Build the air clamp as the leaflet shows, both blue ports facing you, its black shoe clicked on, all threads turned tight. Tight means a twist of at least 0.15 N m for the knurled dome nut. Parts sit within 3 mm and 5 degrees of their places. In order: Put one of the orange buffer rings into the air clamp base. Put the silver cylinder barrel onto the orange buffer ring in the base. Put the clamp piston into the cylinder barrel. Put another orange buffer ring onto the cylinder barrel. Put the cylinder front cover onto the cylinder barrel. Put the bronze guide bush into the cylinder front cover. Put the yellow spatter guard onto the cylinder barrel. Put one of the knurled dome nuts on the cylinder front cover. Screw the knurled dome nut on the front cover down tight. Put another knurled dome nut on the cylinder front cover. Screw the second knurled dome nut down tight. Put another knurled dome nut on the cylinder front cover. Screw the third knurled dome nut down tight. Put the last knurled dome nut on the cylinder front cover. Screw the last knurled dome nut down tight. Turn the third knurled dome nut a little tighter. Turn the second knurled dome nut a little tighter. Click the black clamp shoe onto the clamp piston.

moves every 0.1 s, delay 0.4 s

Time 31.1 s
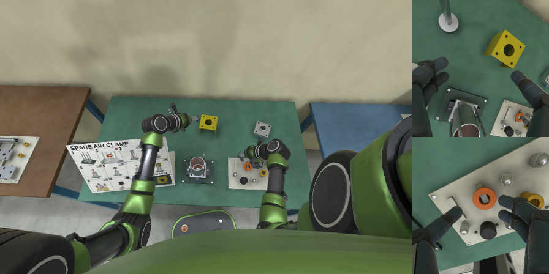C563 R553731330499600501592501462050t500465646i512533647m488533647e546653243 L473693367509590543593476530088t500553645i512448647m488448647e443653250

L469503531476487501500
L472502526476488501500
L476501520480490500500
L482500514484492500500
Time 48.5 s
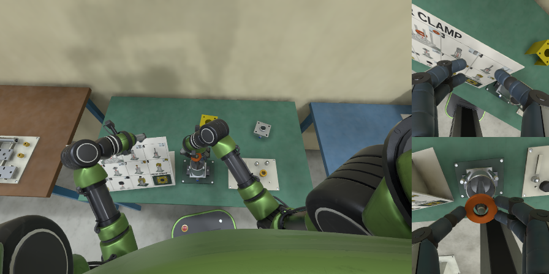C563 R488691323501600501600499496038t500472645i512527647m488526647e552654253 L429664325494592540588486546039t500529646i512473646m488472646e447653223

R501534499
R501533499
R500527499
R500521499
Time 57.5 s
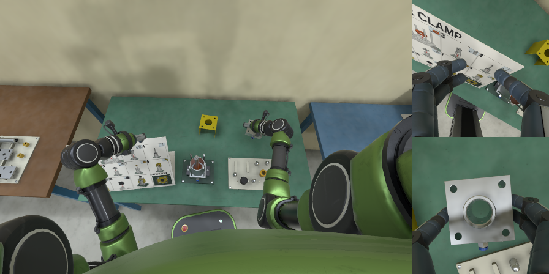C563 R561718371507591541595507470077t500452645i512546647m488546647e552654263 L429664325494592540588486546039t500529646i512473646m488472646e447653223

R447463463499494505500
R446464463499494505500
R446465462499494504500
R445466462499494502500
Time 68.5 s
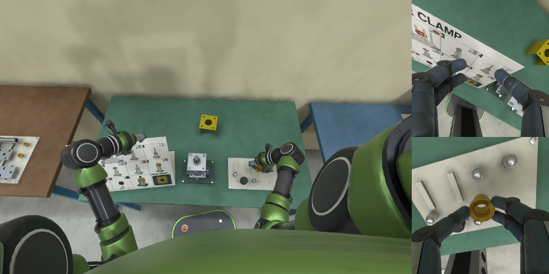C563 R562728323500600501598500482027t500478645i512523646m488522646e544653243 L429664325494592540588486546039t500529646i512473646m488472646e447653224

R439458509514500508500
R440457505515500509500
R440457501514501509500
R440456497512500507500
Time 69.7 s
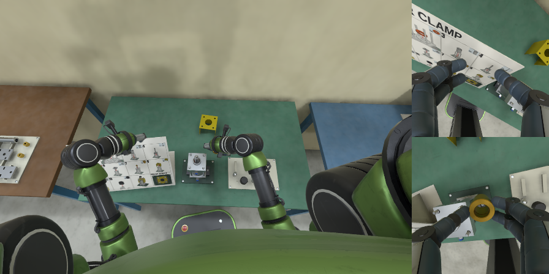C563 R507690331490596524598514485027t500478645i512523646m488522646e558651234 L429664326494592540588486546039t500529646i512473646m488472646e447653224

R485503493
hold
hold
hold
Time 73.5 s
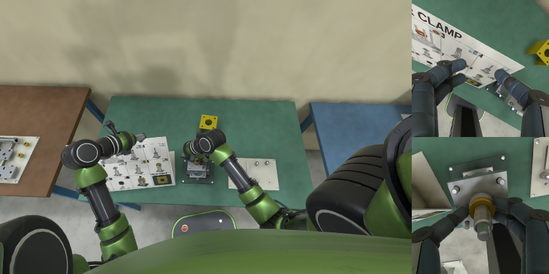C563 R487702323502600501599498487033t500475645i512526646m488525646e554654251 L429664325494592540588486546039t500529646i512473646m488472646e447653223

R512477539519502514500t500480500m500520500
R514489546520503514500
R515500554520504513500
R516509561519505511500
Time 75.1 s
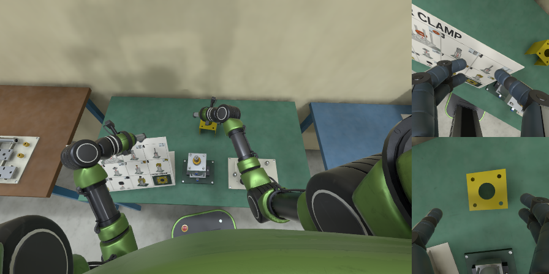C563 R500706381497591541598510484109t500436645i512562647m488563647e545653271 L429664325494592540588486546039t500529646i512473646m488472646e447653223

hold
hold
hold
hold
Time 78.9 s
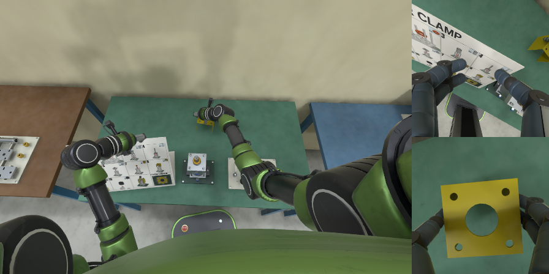C563 R497721393495590543598512485085t500450645i512552646m488552646e541648287 L429664325494592540588486546039t500529646i512473646m488472646e447653223

hold
hold
hold
R500498499 B499500500
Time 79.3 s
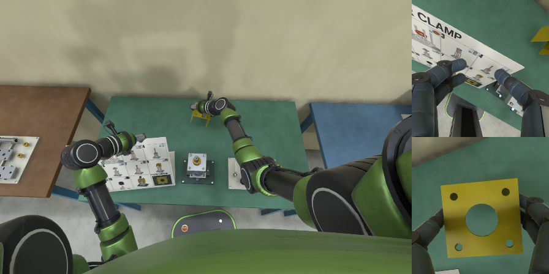C563 R493715398484588544596524487085t500450645i512552646m488552646e541647290 L429664325494592540588486546039t500529646i512473646m488472646e447653222

B492499500
B478497501
B463495501
B451493502
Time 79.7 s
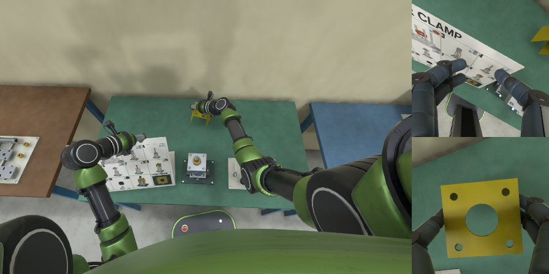C563 R492715398483588545596524487085t500450645i512552646m488552646e541647290 L429664325494592540588486546039t500529646i512473646m488472646e447653223

B443492502
B440491502
B443492501
B452493501
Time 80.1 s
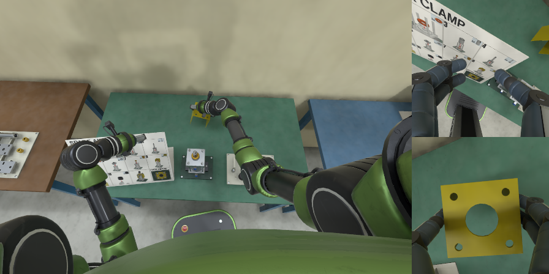C564 R493716396484588544596524487085t500450645i512552646m488552646e541647289 L430665323494592539588486546039t500529646i512473646m488472646e448653221

B464495501
B478497501
hold
hold
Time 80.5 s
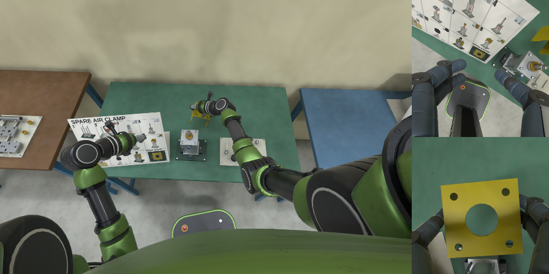C563 R492714399483588545596525487085t500450645i512552646m488552646e539647295 L429664326494591540588485546039t500529646i512473646m488472646e445653227

hold
hold
hold
hold
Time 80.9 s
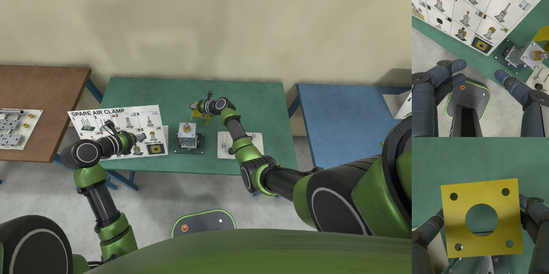C563 R492715399483588545596525487085t500450645i512552646m488552646e540647292 L429664326494591540588486546039t500529646i512473646m488472646e446653224

hold
hold
hold
R500487500
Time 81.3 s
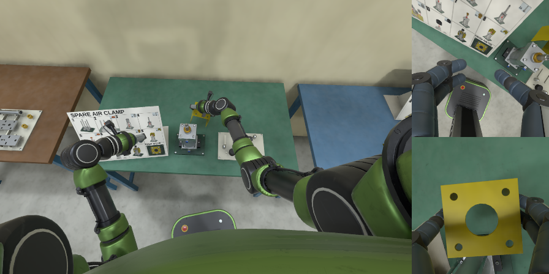C563 R493715398484588544596524487085t500450645i512552646m488552646e541647290 L429664324494592540588486546039t500529646i512473646m488472646e447653222

R500472498
R499452496
R498438492500499499500
R495430488
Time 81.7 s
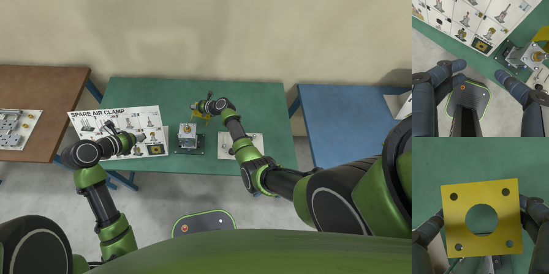C563 R492715398484588544596524487085t500450645i512552646m488552646e541647291 L429664325494592540588486546039t500529646i512473646m488472646e447653223

R492427482500499497500
R487429475499498496500
R483431469499498495500
R479437461499497495500
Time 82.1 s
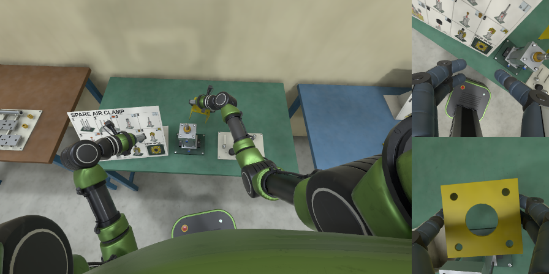C563 R492702397483588545596524488085t500450645i512552646m488552646e541648287 L429664325494592540588486546039t500529646i512473646m488472646e447653222

R476444454499497493500
R472458447499496490500
R469472443499496487500
R471488447499496486500
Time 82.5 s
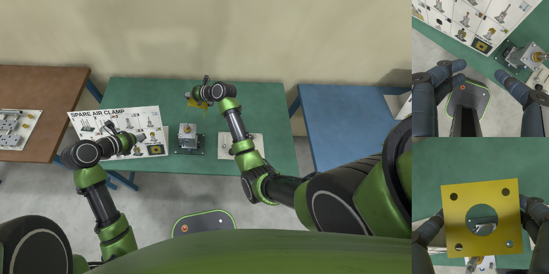C563 R488681390486589544597520489085t500450645i512552646m488552646e541649284 L429664325494592540588486546039t500529646i512473646m488472646e447653223

R476497457500497487500
R485500472
hold
R498499493
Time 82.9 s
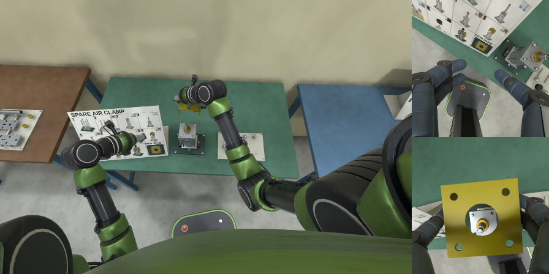C563 R480669375494590543599510493085t500450645i512552646m488552646e539650279 L429664325494592540588486546039t500529646i512473646m488472646e447653223

hold
hold
L501499498
hold
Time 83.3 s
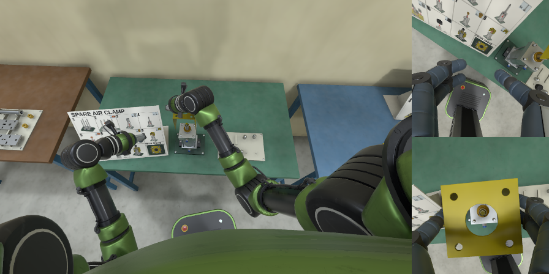C563 R475669367502590543600500495085t500450645i512552646m488552646e537651276 L429664325494592540588486546039t500529646i512473646m488472646e447653223

hold
R501498498
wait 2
R501507497500500499500
R500517497501500499500
R500527496
R500533497
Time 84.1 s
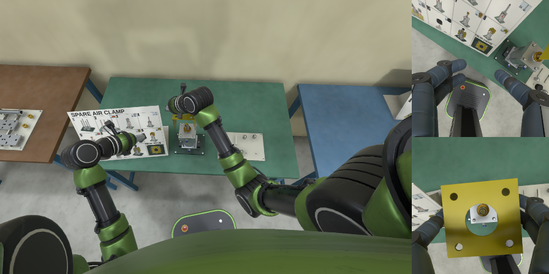C563 R475669366502590543600500495085t500450645i512552646m488552646e537651275 L429664325494592540588486546039t500529646i512473646m488472646e447653223

R501536498
R501537498
R501534499
R501529499
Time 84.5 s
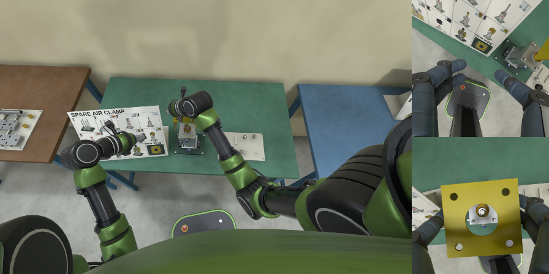C563 R475675366503590543600500495085t500450645i512552646m488552646e538652274 L429664325494592540588486546039t500529646i512473646m488472646e447653223

R501523498
R501517498
hold
hold
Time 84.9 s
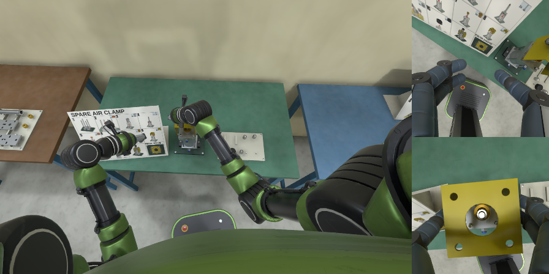C563 R475686366503590543600499495085t500450645i512552646m488552646e540652271 L429664325494592540588486546039t500529646i512473646m488472646e447653223

hold
hold
R501509499
R500519499
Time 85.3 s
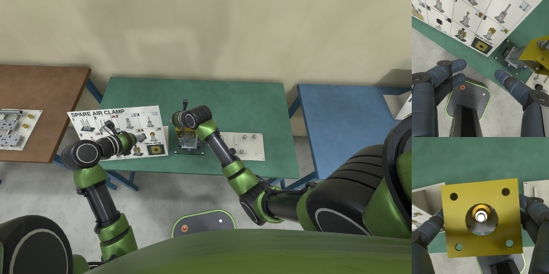C563 R475692366503590543600499495085t500450645i512552646m488552646e540652270 L429664325494592540588486546039t500529646i512473646m488472646e447653223

R501529499
R501533498
R501532498
R501528498
R500521498
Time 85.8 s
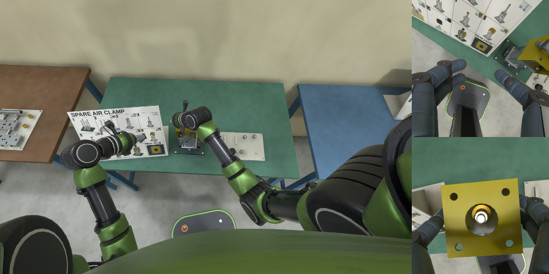C563 R475694366502590543600500495085t500450645i512552646m488552646e541653270 L429664325494592540588486546039t500529646i512473646m488472646e447653223

R500516499
R500513499
R501513499
R501508499
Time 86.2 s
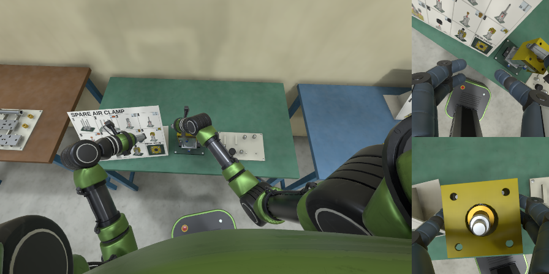C563 R475705366503590543600499495085t500450645i512552646m488552646e541653270 L429664325494592540588486546039t500529646i512473646m488472646e447653223

hold
hold
hold
R501502499t500528497i500477499m500477499
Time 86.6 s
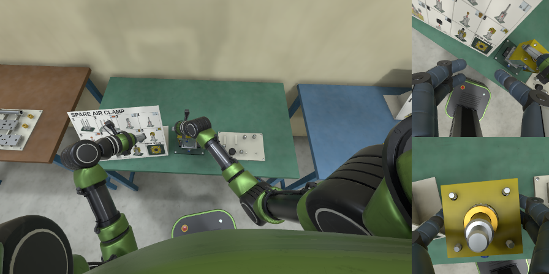C563 R475710366503590543600499495085t500450645i512552646m488552646e541653270 L429664325494592540588486546039t500529646i512473646m488472646e447653223

Rt500510500i500492500m500492500
Rt500499500i500501500m500501500
R501499498t500498500i500502500m500502500
R501488498t500497500i500503500m500503500
R502475500t500497500i500504500m500504500
R509459505499502503500t500487500i500510500m500510500
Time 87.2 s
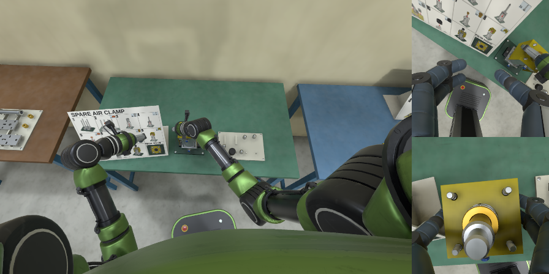C563 R475711366502590543600500495088t500449645i512554646m488554646e540653271 L429664325494592540588486546039t500529646i512473646m488472646e447653223

R519453511499504507500t500489500i500507500m500507500
R534467520498508512500t500493500
R547490527498511517500
R557513530498513518500
R563526530499514517500
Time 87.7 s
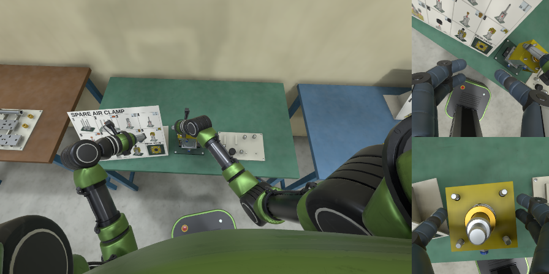C563 R476706366502590543600500495099t500442645i512559646m488559646e541653270 L429664325494592540588486546039t500529646i512473646m488472646e447653223

R566532525500514513500
R567533519501514510500
R568534512499514505500
R569533505496514501500
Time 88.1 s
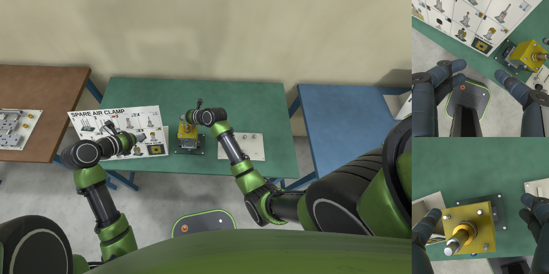C563 R487700374492591541598515485110t500435645i512563646m488563646e544653269 L429664325494592540588485546039t500529646i512473646m488472646e447653223

R569533500491513498500
R569532495487512496500
R568531491482511496500
R567530488479510496500
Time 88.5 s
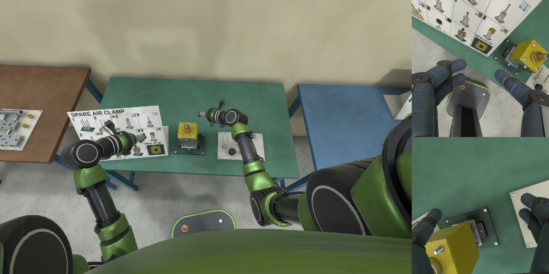C563 R507710380487590542592527471110t500435645i512563646m488563646e548653268 L429664325494592540588486546039t500529646i512473646m488472646e447653223

R564527487477510496500
R560525486476509497500
R550520487479508497500
R538515489483506498500
